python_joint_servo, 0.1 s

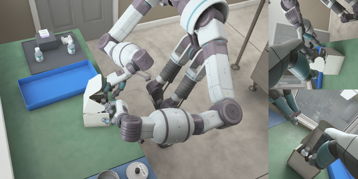R joints 68 3 -71 116 -12 -114 72, 593 194 152, 32 -2 -95, 94 -14 31, 6, tips 22 40 153, 24 77 155, 8 54 93. L joints 58 59 -26 91 127 -85 -126, 675 332 202, 44 -58 -68, 66 72 -19, 16, tips 21 -33 153, 23 -83 154, 9 -54 93. Torso joints 466. Base. Camera 1002 1073 1234, -36 -58 -73, -87 48 5
right.servo_j([1.195, 0.059, -1.232, 2.016, -0.216, -1.982, 1.264])
right.gripper.move(0.006)
right.move_thumb(0.022, 0.040, 0.153)
right.move_index(0.024, 0.077, 0.155)
right.move_middle(0.008, 0.054, 0.093)
left.servo_j([1.021, 1.027, -0.448, 1.591, 2.216, -1.485, -2.198])
left.gripper.move(0.016)
left.move_thumb(0.021, -0.033, 0.153)
left.move_index(0.023, -0.083, 0.154)
left.move_middle(0.009, -0.054, 0.093)
torso.move(0.466)
base.move(0.000, 0.000, 0.000)

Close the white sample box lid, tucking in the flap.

right.servo_j([1.092, -0.023, -1.135, 1.959, -0.325, -2.017, 1.281])
right.move_thumb(0.021, 0.038, 0.153)
right.move_middle(0.008, 0.055, 0.093)
left.servo_j([1.019, 1.029, -0.447, 1.592, 2.218, -1.485, -2.200])
left.gripper.move(0.015)
left.move_thumb(0.021, -0.032, 0.153)
left.move_index(0.023, -0.083, 0.155)
left.move_middle(0.009, -0.054, 0.092)
